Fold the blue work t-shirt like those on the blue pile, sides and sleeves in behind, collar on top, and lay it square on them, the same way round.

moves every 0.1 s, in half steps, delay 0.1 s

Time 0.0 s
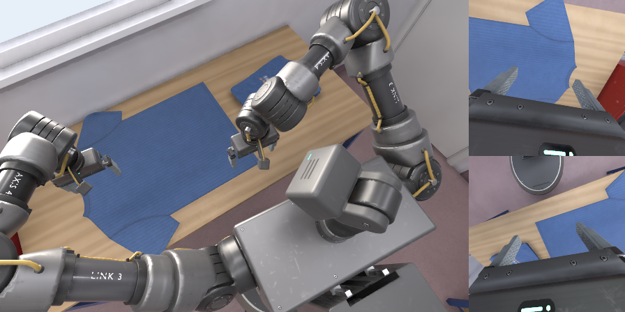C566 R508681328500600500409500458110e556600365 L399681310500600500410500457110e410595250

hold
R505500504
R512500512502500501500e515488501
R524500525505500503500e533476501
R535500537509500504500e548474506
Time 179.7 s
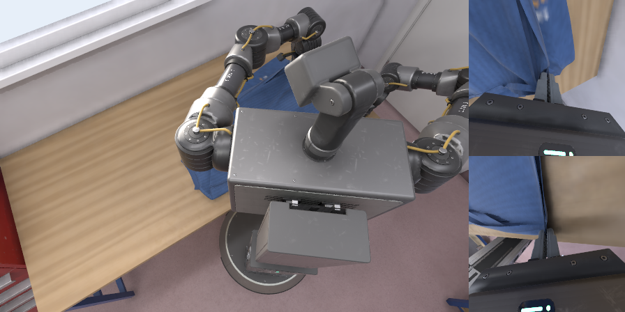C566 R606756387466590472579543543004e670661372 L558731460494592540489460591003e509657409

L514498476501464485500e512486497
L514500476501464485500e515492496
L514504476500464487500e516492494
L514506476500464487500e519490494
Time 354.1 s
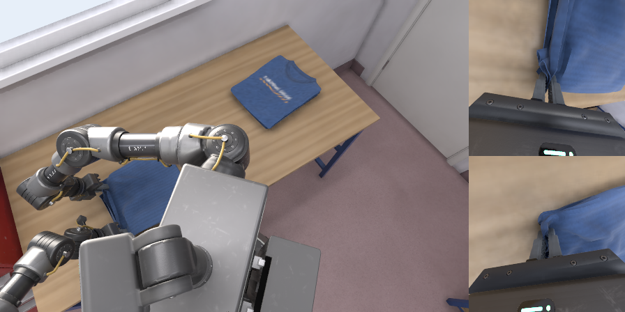C566 R365756329523594526582467547008e398658328 L392756286524593526582466547007e363657216

R505464503496500505500 L505464503
R505462504496500505500 L505464503498500499500
R504462502496500503500 L503462504
R504462502496500503500 L505464503
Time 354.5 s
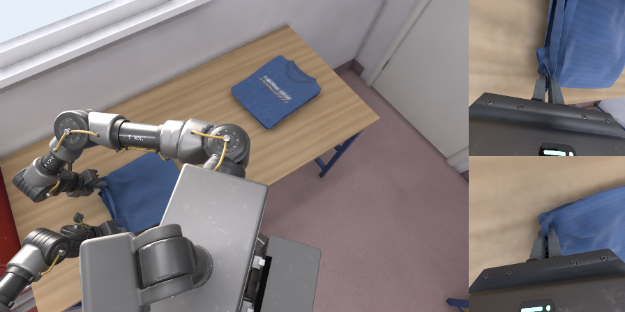C566 R366749330520595523583471548007e398651336 L392749286524594525582466547007e363653216

R504462502496500503500 L505464503
R504464502496500505500 L504466502
R504468502 L504468502498500499500
R501474503496500503500e506472516 L502476501
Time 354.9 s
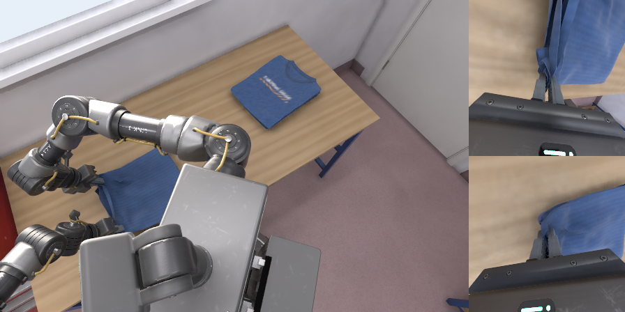C566 R367741330517596521584474549007e400644342 L393741287524594525581466547007e363647216

R502484501e503474508 L504484502
R500492500 L502492501
hold
hold
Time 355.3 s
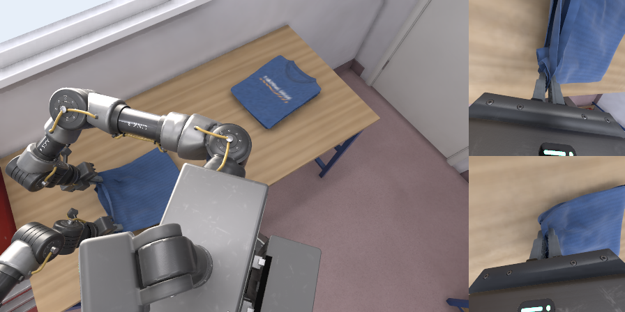C566 R367739331517597520584475549007e400641343 L394739287524594525581466547007e363645217

hold
hold
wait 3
R502494501499500502497 L503496499
R504488502 L504488502
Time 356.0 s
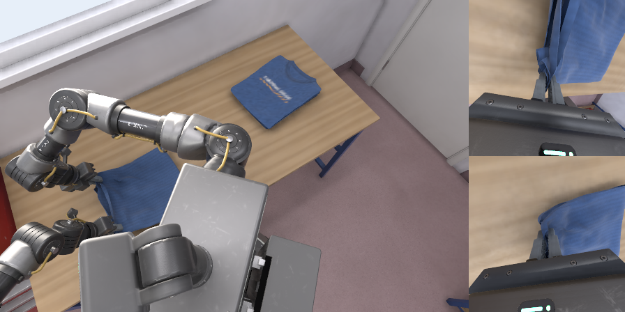C566 R367739331517597520584475549007e400641343 L394739287524594525581466547007e363645217

R507478503498500504500 L505478503
R508470506497500505500 L509470504497500501500
R510462507496500505500 L511462505
R512456508495498506500 L514456509496500503500
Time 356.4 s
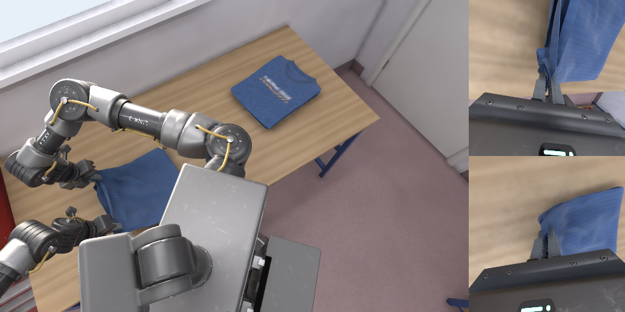C566 R369734332514597518584479549006e403636349 L395734288524594524582467548007e363641218

R512452508495498506500e521452535 L514452509496500503500
R514452507495500506500e525442532 L513452506
R514452507495500506500 L513452506497500501500e510454512
R513452506495500506500 L513454506496500503500
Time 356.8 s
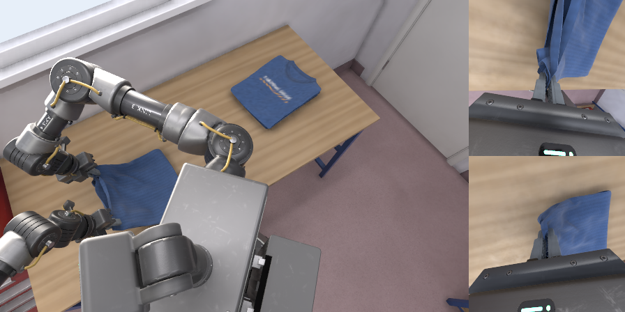C566 R371726333510598515585484550006e406629354 L397725289523595522582469548007e364635219

R512450508495498506500 L514452509
R514452509495500506500 L514452509497500501500
R514452509495500506500 L514452507497500501500
R513454506495500506500 L514454507496500503500
